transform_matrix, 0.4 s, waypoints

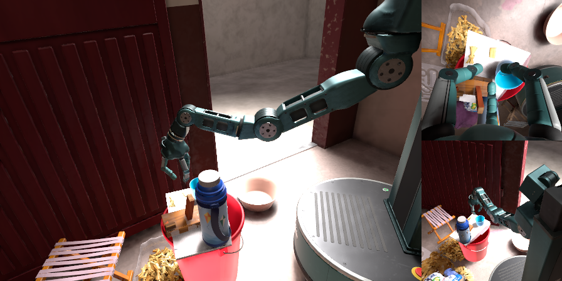R 687 106 435, -6 0 -100, -93 -36 6, 40, tips 0 -28 152, 24 14 152, -24 14 152. Camera 291 795 979, 32 -83 -46, -95 -31 -9
matrix: 0.357 -0.932 -0.063 0.687 -0.934 -0.357 -0.004 0.106 -0.019 0.060 -0.998 0.435; gripper: 0.040; thumb: 0.000 -0.028 0.152; index: 0.024 0.014 0.152; middle: -0.024 0.014 0.152

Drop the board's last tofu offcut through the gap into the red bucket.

matrix: 0.353 -0.934 -0.054 0.695 -0.936 -0.353 -0.007 0.105 -0.013 0.053 -0.999 0.432; middle: -0.025 0.014 0.152
